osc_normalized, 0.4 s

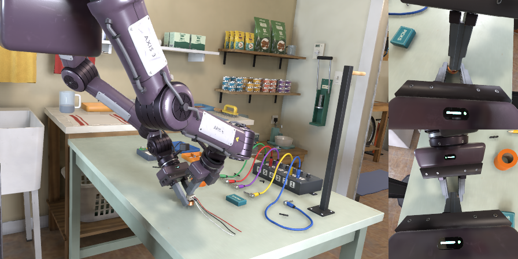R 455 36 53, -15 50 -85, 95 30 1, 0. L 455 39 18, 21 -69 -69, -95 -30 1, 28. Base. Camera -64 -783 448, 52 83 -20, 85 -51 8

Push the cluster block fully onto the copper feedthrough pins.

[-0.027, -0.006, -0.076, 0.000, 0.000, 0.000, 1.00, -0.002, -0.001, 0.000, 0.000, 0.000, 0.000, 1.00, 0.000, 0.000, 0.000]
